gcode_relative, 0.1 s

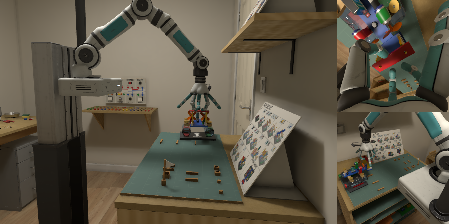R 609 166 1054, -1 -1 -100, 6 -100 1, 42, tips 0 -29 133, 112 -36 130, 17 23 133, -17 23 133, -113 -37 129. Base. Camera 600 -1149 1245, -12 98 -15, 99 12 1

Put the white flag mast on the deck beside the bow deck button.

G91 G1 X-0.6 Y-0.2 Z3.7 A0.0 B0.0 C0.0 S41.7
